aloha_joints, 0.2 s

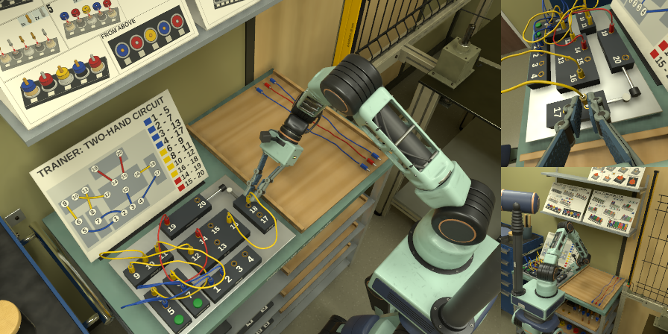R joints -17 50 -29 108 78 70 27, 498 145 91, 1 70 -71, 100 -1 0, 13. Torso joints 386. Base. Camera -25 697 1208, 42 -44 -80, -71 -71 1
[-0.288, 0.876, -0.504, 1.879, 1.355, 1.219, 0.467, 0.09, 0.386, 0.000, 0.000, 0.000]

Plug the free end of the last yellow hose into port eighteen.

[-0.297, 0.893, -0.516, 1.877, 1.371, 1.227, 0.456, 0.00, 0.386, 0.000, 0.000, 0.000]
